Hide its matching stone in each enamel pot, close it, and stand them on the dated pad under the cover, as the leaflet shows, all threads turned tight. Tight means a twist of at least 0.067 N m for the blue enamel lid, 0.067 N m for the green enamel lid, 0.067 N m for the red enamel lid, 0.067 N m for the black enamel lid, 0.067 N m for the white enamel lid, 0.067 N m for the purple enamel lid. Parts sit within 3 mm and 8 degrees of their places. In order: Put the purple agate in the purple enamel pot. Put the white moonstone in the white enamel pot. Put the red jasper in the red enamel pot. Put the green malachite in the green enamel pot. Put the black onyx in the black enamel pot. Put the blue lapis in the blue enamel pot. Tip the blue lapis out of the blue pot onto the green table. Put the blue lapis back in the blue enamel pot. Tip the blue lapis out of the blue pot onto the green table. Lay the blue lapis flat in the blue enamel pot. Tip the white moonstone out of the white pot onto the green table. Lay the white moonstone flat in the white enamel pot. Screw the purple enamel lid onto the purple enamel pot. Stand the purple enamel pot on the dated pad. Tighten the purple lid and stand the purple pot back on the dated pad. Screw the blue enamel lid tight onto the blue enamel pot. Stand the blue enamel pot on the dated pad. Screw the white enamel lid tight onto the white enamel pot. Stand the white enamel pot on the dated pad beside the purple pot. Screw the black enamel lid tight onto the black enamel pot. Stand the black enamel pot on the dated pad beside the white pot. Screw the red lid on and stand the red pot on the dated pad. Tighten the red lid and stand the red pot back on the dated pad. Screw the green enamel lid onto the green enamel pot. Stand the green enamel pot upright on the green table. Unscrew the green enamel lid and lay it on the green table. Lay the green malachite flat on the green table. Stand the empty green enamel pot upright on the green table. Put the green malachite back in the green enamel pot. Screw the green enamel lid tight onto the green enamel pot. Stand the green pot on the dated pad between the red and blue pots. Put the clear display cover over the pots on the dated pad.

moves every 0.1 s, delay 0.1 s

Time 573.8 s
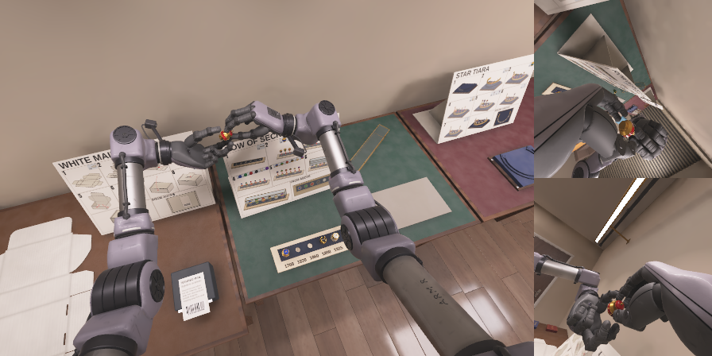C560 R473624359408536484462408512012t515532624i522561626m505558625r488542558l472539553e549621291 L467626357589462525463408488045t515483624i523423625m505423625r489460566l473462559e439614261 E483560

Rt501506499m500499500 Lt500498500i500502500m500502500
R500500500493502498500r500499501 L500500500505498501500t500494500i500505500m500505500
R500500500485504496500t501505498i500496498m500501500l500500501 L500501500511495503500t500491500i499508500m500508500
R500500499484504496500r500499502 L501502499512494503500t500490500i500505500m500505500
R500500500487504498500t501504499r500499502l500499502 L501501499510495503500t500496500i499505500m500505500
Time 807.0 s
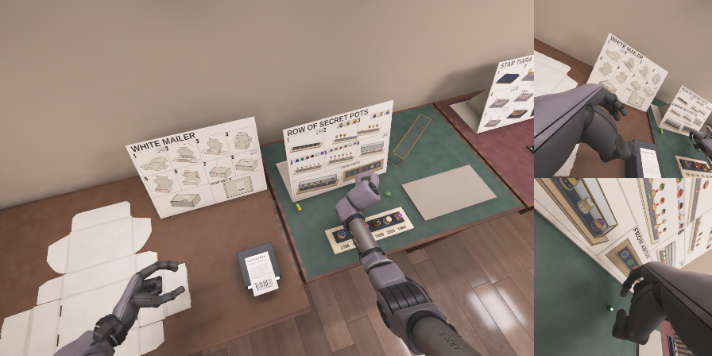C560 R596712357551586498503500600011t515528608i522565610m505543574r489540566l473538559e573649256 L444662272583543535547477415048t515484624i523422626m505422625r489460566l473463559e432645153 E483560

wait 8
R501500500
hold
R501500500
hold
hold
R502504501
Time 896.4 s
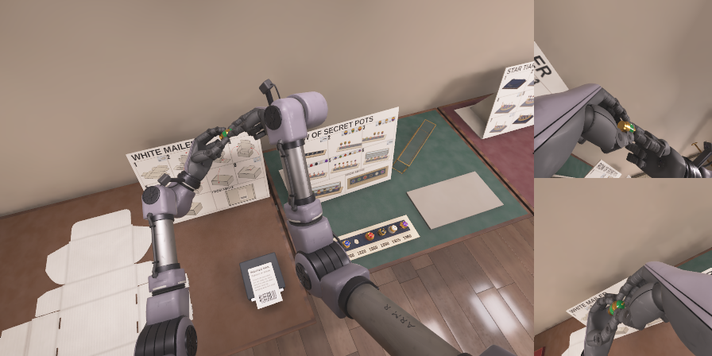C560 R475622358413546481509552585011t514534624i522562625m505560625r488543556l472540551e525627274 L468625356586458528528495404016t516468624i522438626m505438624r488458559l473461554e450637240 E483560

R499500501485507496500 L500500501512494503500i500503499m500499500r500501501l500500501
R499499500486507496500 L500500500511495503500t499496499i500504499
R500500500488506496500 L501501500509496503500t499494499m500501500
R499500500491504497500t502512496i500493497m500493497 L501500500507497502500t499493498i500505498r500499498l500500499
R499500500495502498500 L500500500504498501500m500502499l500499498
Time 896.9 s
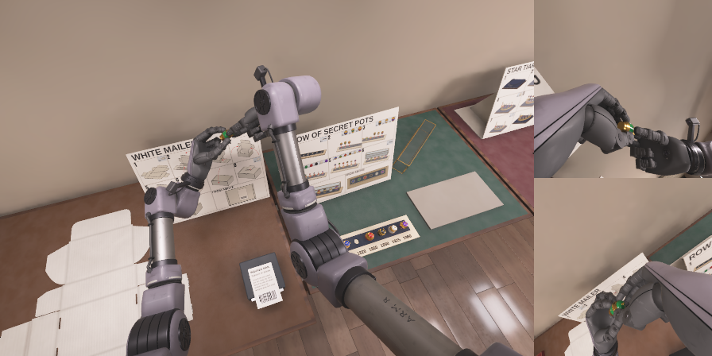C560 R475622359414547480523571567012t514534624i522561625m505560625r488543556l472540551e522621279 L469625357586457527537515408016t516468624i522438625m505438625r488459560l473461554e447635243 E483560

Ri500493498 Lr500499498
R500500499499500500500t503514496i500492498 Ll500499498
Rt503516495i500491497m500491496 Lt500491498i500506499m500503500r500499499
Rt503515495 Lt500489497i499507498m500503499r500499498
Rt503514495 Lm500504499
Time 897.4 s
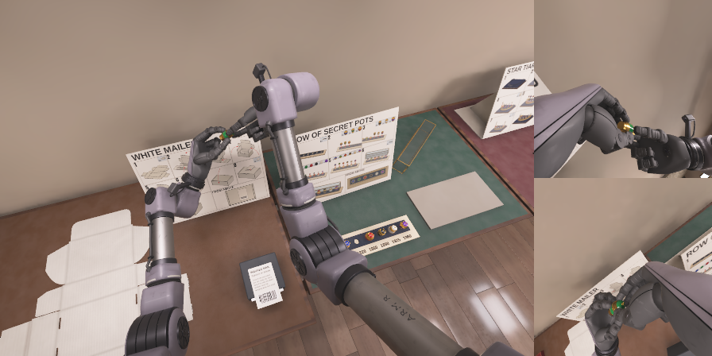C560 R475622358414547479524572565011t515535624i522562625m505561625r488543556l472540551e522620280 L469625357586457527537516409015t516468624i522438625m505438625r488457557l472460552e446634243 E483560

Ri500492497m500492496 Lt499491497i500506498m500503499l500500499
Lt499492498i500505499m500502500
Lt499494498i500504499m500501499
R500500500497501499500t503517495i499490497m500490496 L501500500502499501500
R500500500493503498500t503518493m500489495 L501500500505497502500t499496499i500504499m500501499r500501501l500500501
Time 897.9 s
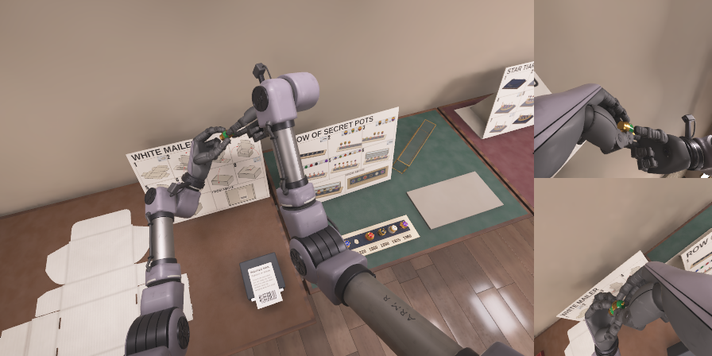C560 R475622358415547479524572564011t515535624i522562625m505561625r488543556l472540551e522620280 L469625356586457527537517409015t516468624i522438625m505438624r488457556l472460551e446634243 E483560

R499499501490505498500t503519493i499489496 L500500501508496502500t499495499i500505499
R499499501489506497500t503518494i499489497 L500500501509496502500t499492498i500506498m500502499
R499499500489505497500t504517494 L500500500509496502500t499491498
R500499500491504497500i499490496 L500500500507497502500m500502500r500499499
Rt504516495i500491497m500490496 Lt501495499i500506499m500500501r500499500
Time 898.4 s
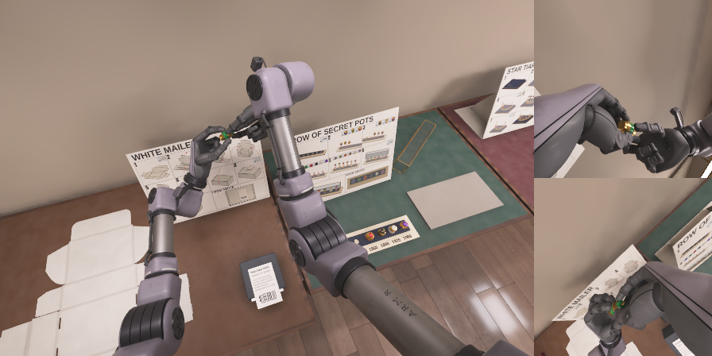C560 R475622358415547478532581550011t515535624i522561625m505560625r488543556l472540551e521616283 L469626357586456527542530415015t514468624i522437625m505439624r488458557l472460552e445631247 E483560

R500500500498501500500t503515495m500492497 Lr500500501
Rt502515495 Lt501496499i500505499l500501501
Rm500493497 Lt501497500r500501502l500501502
Rt502514495i500492497 Lr500501502
Rt502513496 Lt501498499i500504499m500499500r500501502l500500502
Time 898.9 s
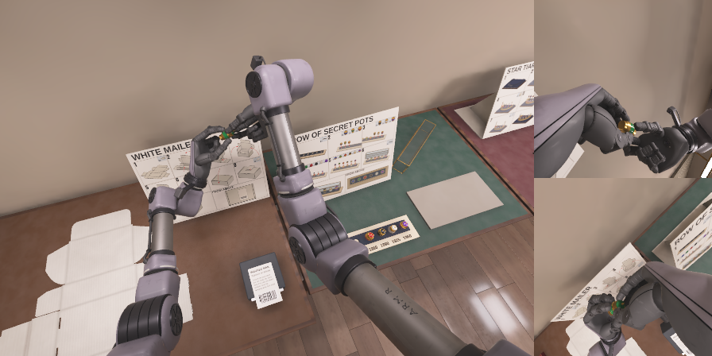C560 R475622358415547478533582547011t516534624i522562625m505559625r488543556l472540551e521615284 L468626357586456527543532415016t515469625i522437626m505438625r488458558l473461553e444630248 E483560

Lt501498499i500503499r500501502l500501502
Rt502514496 Lt501499499r500501503l500501502
Rt502516495i500491498 Lt500499500i500502499r500500502
Li500501500r500500499l500499500
Rt501515495i500491497 Lt500500501i500500501l500499499
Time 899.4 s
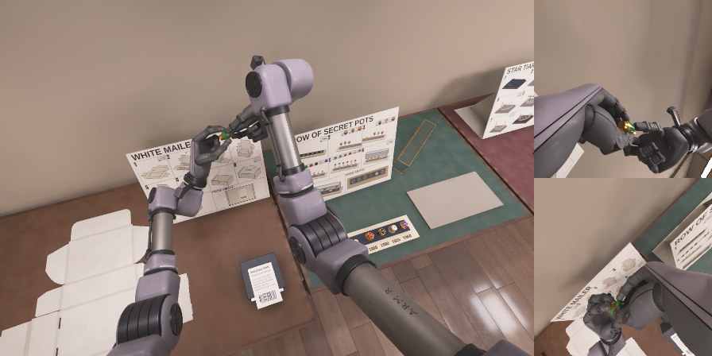C560 R475622358415547478533582547011t516534624i522562625m505559625r488543556l472540551e521615284 L469626357586456527543532415018t515470624i522437626m505437625r489459562l473462556e444630248 E483560

Rt501514495i500492497 Lt500501500i500499500r500500498
Rt501513496m500494497 Lm500499500l500500499
Rt501512496i500493498 Lt500501499i500499499m500498500
Rt502513496 Lt500503500i500497500m500496500
Ri500492498 Lm500498500
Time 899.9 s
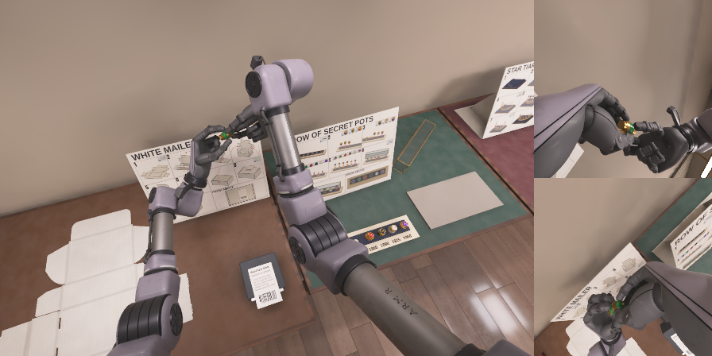C560 R475622358415547478533582547011t515534624i522562625m505560625r488543556l472540551e521615284 L469626357586456527543532415020t514471624i522435626m505436625r488459559l473461554e444630248 E483560

Li500497500m500499500r500500502l500501502
Li500499500r500501504l500501503
Lm500499501r500501505l500501504
Li500501500r500500504
Ll500500502
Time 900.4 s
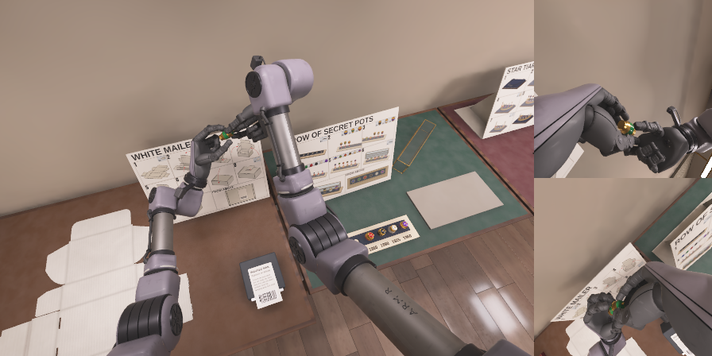C560 R475622358415547478533582547011t516534624i522562625m505559625r488543556l472540551e521615284 L469626357586456527543532415025t514473625i522432626m505433625r489460564l473462558e444630248 E483560

Rt501512496i500493497
Rm500495498 Lr500500501
hold
R500500501503498501500t501514495i500492497m500494497 L500500500498501500500
R500500500507496502500t501517494i500490497m500492496 L500500500495502499500
